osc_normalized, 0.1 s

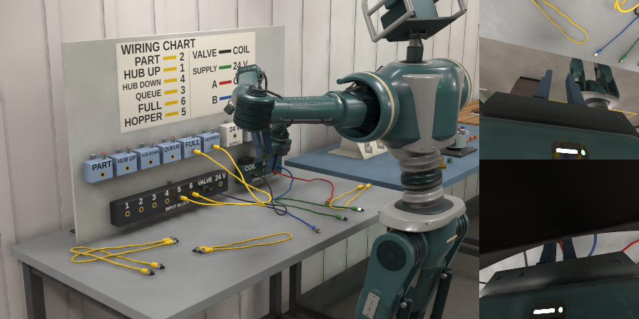R 624 -100 76, 28 0 -96, 0 -100 0, 13. L 296 310 279, -26 0 -96, 0 -100 0, 28. Base. Camera -848 1623 723, 66 -70 -26, -73 -68 -1

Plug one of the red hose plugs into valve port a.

[0.008, 0.001, -0.006, 0.002, -0.034, 0.000, 0.99, 0.000, 0.000, 0.000, 0.000, 0.000, 0.000, 0.50, 0.000, 0.000, 0.000]
